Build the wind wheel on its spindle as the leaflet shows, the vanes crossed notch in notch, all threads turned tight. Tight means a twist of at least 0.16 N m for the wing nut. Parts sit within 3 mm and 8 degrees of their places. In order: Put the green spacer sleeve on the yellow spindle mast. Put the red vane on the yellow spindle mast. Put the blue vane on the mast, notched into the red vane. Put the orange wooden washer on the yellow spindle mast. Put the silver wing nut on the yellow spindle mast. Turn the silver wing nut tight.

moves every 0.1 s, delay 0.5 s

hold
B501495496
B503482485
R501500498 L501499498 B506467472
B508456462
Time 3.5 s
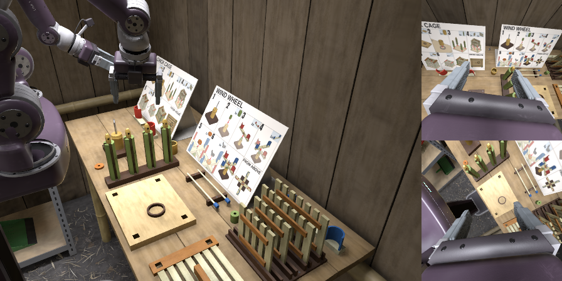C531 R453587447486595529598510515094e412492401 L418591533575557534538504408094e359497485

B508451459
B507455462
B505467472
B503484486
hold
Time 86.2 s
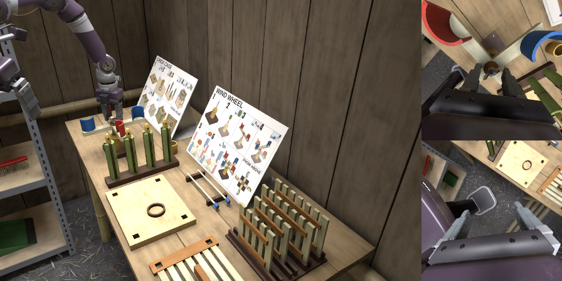C531 R394578413499595532596510474094e338483388 L404650542500600500599500488047e375532522

Re500500500 L499499499500444500500e503498501
L499499499500444500500
L499499499500445500500
L499499499500445500500
L499499499500444500500
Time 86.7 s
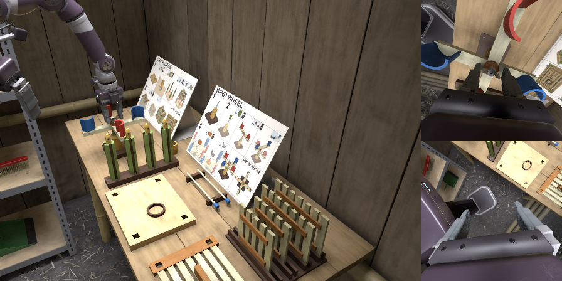C531 R394578413499595532596510474094e338483388 L404650542500600500561500579047e375532522

L499499499500444500500
L499498499501444500500
L499498499501444500500
L499499499500444500500
L499499499500444499500
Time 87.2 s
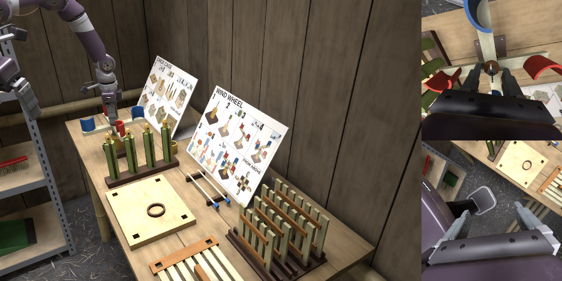C531 R394578413499595532596510474094e338483388 L404650542500600500463500593047e376532523

L499499500500444499500
L499499500500444500500
L499499499500444500500
L499499499501445500500
L499498499501444500500
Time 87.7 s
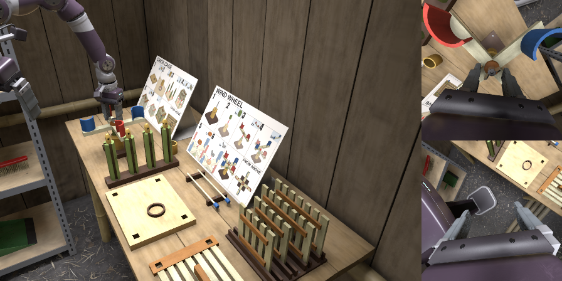C531 R394578413499595532596510474094e338483388 L404649542500600500401500515047e376532522

L500498499500444499500
L499499499500444499500
L499499499501444500500
L499499499501448500500
L499499499500468500500
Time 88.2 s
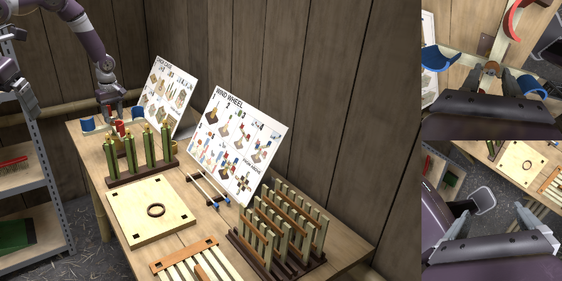C531 R394578413499595532596510474094e338483388 L404650542500600500437500423047e375532522

L499499499500488500500
hold
hold
L499499499500500500460
L499499500500500500460
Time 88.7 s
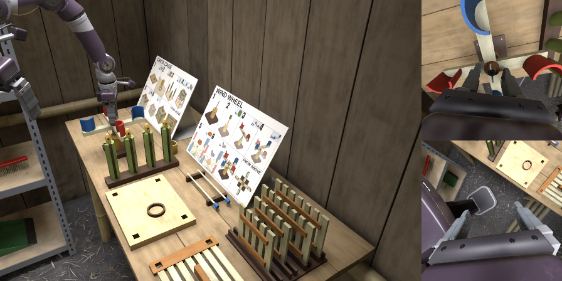C531 R394578413499595532596510474094e338483388 L404649542500600501529500404047e375532522

L499499500500500500467
hold
L499499499500504500500
L499499499500523500500
L499499499500544500500
